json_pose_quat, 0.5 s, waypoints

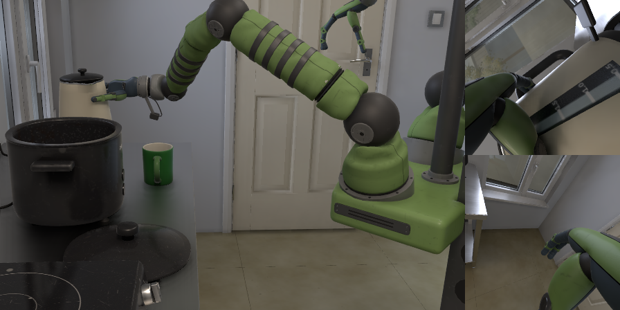R 395 -223 1218, 0 0 -100, 100 0 0, 118, tips 15 -28 141, 23 110 144, 6 110 144. L 824 445 1098, 18 98 0, -98 18 0, 118, tips 17 24 142, 25 -113 143, 8 -112 144. Camera -447 1327 1407, 61 -73 -30, -76 -64 2
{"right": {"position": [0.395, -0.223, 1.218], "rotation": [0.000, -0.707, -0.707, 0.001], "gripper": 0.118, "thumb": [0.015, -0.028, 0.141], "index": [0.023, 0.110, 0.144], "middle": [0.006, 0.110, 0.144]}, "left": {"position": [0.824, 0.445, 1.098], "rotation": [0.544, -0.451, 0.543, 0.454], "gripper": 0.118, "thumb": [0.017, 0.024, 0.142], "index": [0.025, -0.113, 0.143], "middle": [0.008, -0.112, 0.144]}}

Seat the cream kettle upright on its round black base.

{"right": {"rotation": [0.000, -0.707, -0.707, 0.000]}, "left": {"position": [0.824, 0.443, 1.100], "rotation": [0.545, -0.454, 0.542, 0.451], "gripper": 0.107, "thumb": [0.014, 0.007, 0.146], "index": [0.022, -0.076, 0.146], "middle": [0.006, -0.090, 0.145]}}
